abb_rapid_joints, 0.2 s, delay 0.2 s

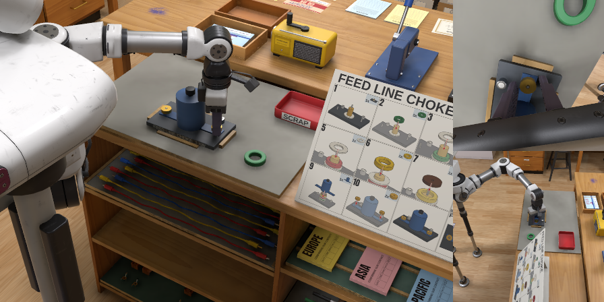R joints -54 99 92 102 82 86 8, 747 23 49, 1 0 -100, -83 -56 -1, 36. Torso joints 475. Base. Camera -223 -704 929, 64 46 -62, 59 -80 2
MoveAbsJ [-54.0,99.2,92.0,102.3,81.7,85.6,8.1], vmax, fine, tool0;
g_MoveTo 36.0;
Set_torso [475.4];
Set_base [0.0,0.0,0.0];

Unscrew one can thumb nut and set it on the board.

MoveAbsJ [-56.6,99.4,91.7,105.7,81.7,85.3,7.5], vmax, fine, tool0;
Set_base [0.1,-0.1,0.0];
